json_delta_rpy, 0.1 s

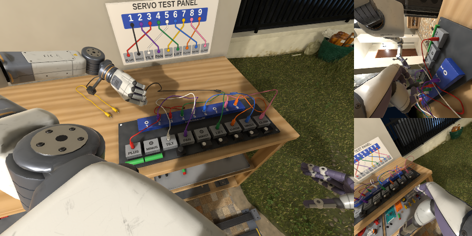R 426 -143 106, -21 82 -53, 98 15 -15, 96, tips 15 -12 123, 21 106 124, 4 106 125, -13 107 122, -28 104 102. L 355 403 137, 64 -44 -63, 47 87 -12, 1, tips 19 -35 106, 18 -57 107, 6 -45 63, -11 -43 56, -22 -42 51. Base. Head 40 50. Camera 109 49 523, 49 41 -77, 64 -77 0

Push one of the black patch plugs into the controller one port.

{"left": {"position": {"x": -6.8, "y": -3.0, "z": -9.1}, "rotation": {"roll": -0.7, "pitch": -4.0, "yaw": -2.1}, "grip": 0.00}}
